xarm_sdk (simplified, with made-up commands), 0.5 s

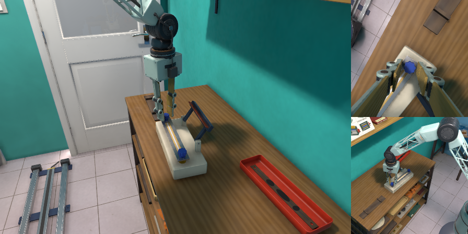R 760 264 107, 0 0 -100, 91 41 0, 38. Camera 540 -580 613, 25 82 -52, 95 -31 -2
arm.set_servo_cartesian([760.4, 263.8, 107.1, -179.9, 0.0, 114.1])
arm.set_gripper_position(183)

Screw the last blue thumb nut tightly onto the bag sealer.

arm.set_servo_cartesian([760.4, 263.8, 107.2, -180.0, 0.0, 113.9])
arm.set_gripper_position(0)
